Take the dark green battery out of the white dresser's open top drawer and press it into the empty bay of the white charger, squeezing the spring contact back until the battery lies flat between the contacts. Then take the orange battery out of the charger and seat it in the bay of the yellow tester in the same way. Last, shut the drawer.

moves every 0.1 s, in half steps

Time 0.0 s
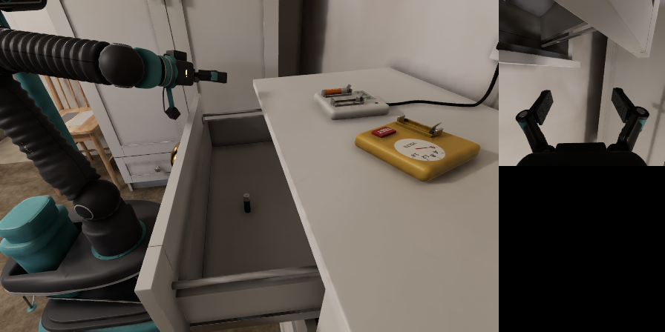C535 R473542417560532573421510560096e343520394

hold
R500494500
R500480500e500482500
R500464500e500464500
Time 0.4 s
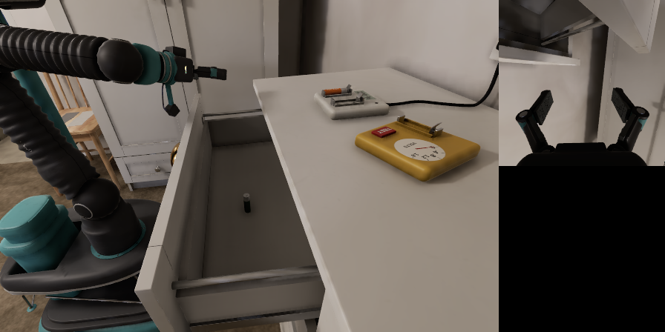C535 R473539417560532574421510560096e343519394

R500452500e500456500
R500452500e500458500
R500454500e500458500
R500458500e500458500
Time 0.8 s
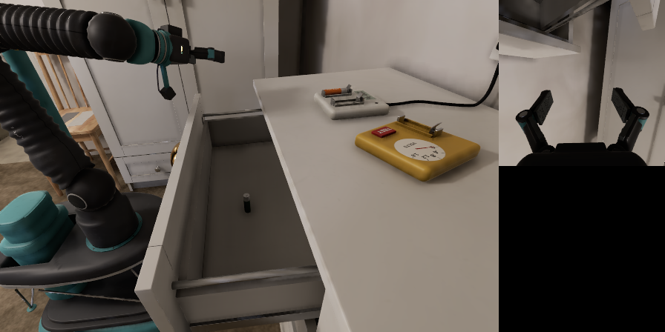C535 R473529417560532573421510560096e343510394

R500468500e500458500
R500484500e500472500
hold
hold
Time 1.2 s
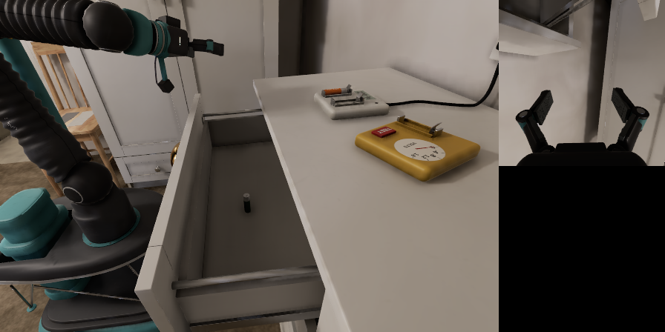C535 R473526417560532573421510560096e343504394

hold
hold
R503500486498498501460
R508502471494494502460
R517508446490490506460
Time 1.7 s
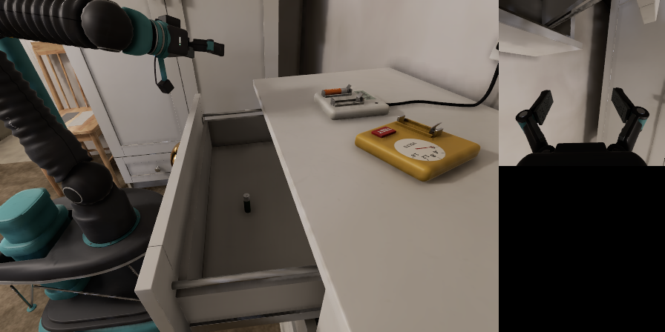C535 R473526414558534574420510559095e346503395

R522512426485486511500
R526520411483484511460
R528526409483484511473
R528532409481484512500
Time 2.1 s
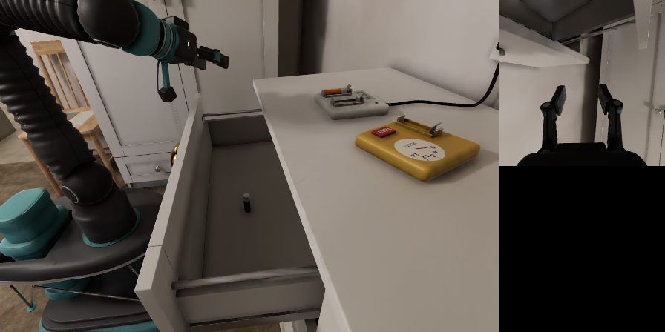C535 R478530397547546575413510548056e363499394

R526536410480482510500
R525542412480482510500
R524548415481482512500
R524552417481484512500
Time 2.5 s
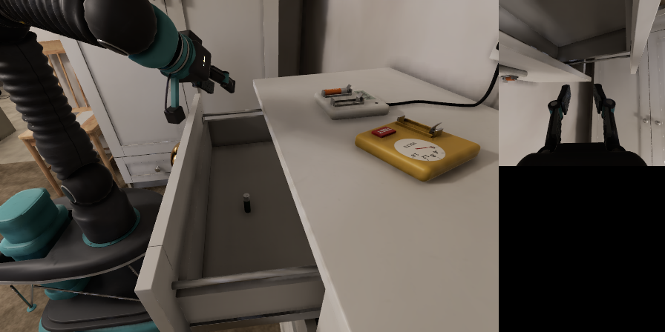C535 R482537380535558573408509537040e381498385

R523558419481484512500
R521562424480482510500
R519568430480482510500
R517574437480484510500
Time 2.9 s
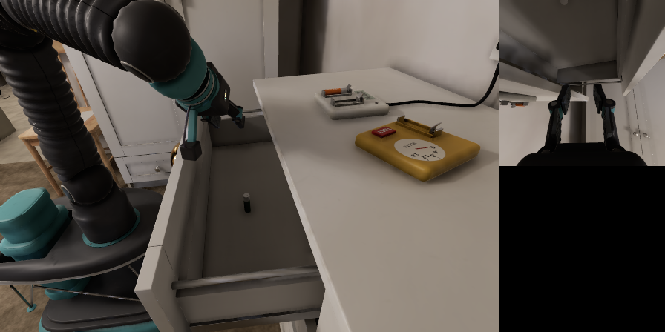C535 R487552362519572567403505522040e396500375

R515580442483486511500
R514582451486488508500
R512578461490492506500
R506560474493496503500
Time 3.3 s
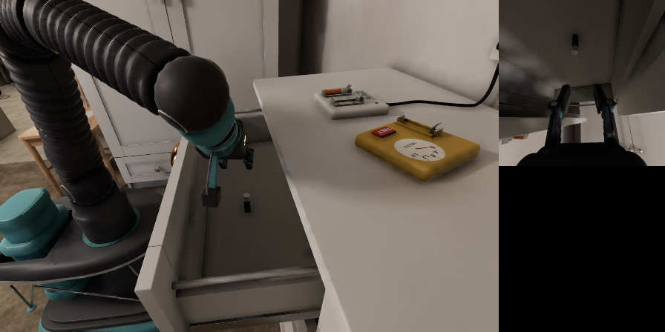C535 R490569351508579561401500513040e407504368

R504540483496498502500
R501518493
hold
hold
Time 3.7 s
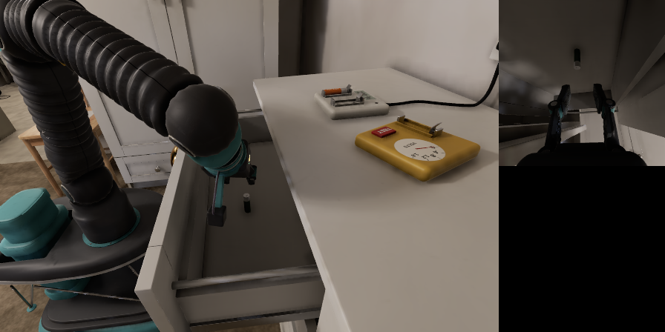C535 R491574349507580560401500512040e409505366

hold
hold
R504518500
R509538501
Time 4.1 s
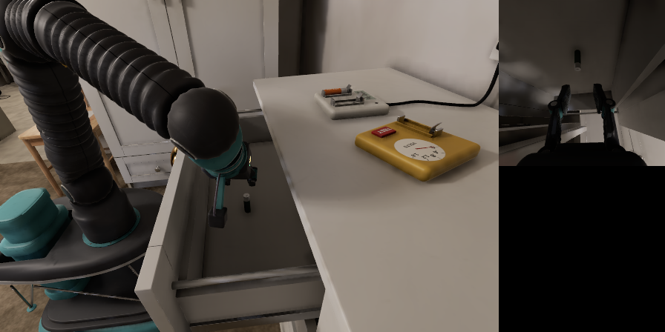C535 R491576349507580560401500512040e409505366

R512558502
R510566503
R504570500
R500560500
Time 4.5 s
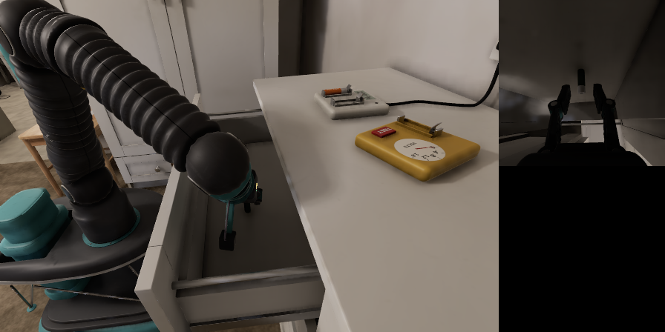C535 R493589349507580560401500512040e414507363

R500542500
R500524500
R500510500
hold
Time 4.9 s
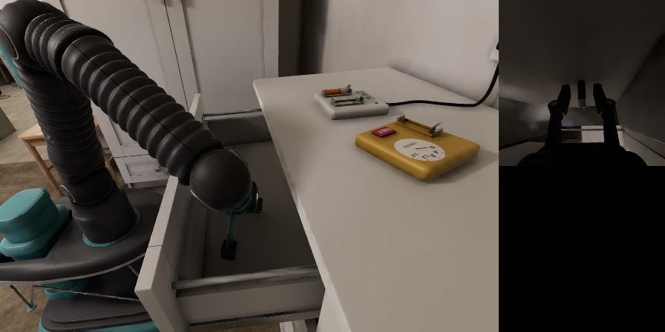C535 R493596349507580560401500512040e416508362

hold
R500500500500500500460
hold
hold
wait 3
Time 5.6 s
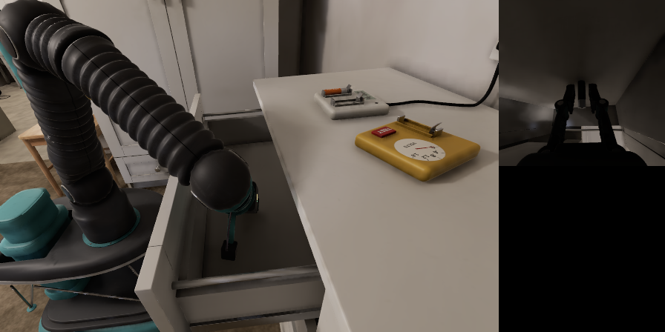C535 R493596349507580560401500512015e416508362

hold
hold
hold
hold
R499484498497498497500
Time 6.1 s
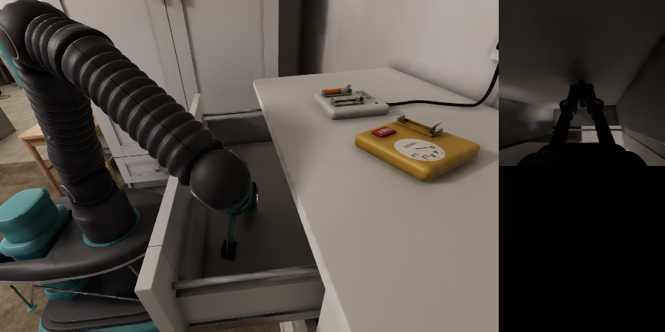C535 R493595349507580560401500512012e416508362

R497466499494496496500
R497438497490492491500
R497420497488488487500
R495416498484484483500
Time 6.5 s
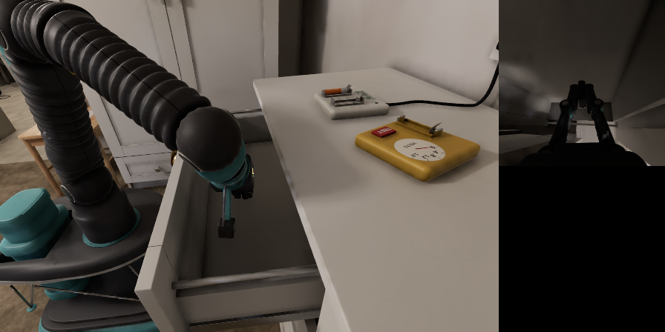C535 R492582348510584554400508505012e410505366

R497424499482482482500
R500434500479480480500
R502442499478480479500
R504446498478480479500
